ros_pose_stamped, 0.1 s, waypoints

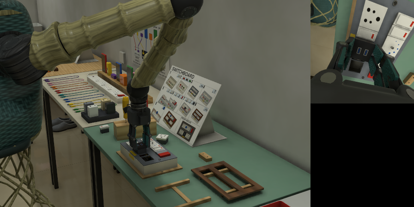R 507 -219 89, 0 0 -100, 98 -22 0, 44. Base. Camera -431 -1473 789, 60 73 -32, 77 -64 -2
pose: {position: {x: 0.5068, y: -0.2186, z: 0.0888}, orientation: {x: 0.781, y: 0.625, z: 0.000, w: 0.000}}
gripper: {position: 0.0441}
base: {forward: 0.0000, left: 0.0000, turn_left: 0.000}

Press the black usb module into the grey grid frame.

pose: {position: {x: 0.5068, y: -0.2180, z: 0.0772}, orientation: {x: 0.783, y: 0.622, z: 0.001, w: 0.002}}
gripper: {position: 0.0345}
base: {forward: 0.0001, left: 0.0000, turn_left: 0.001}
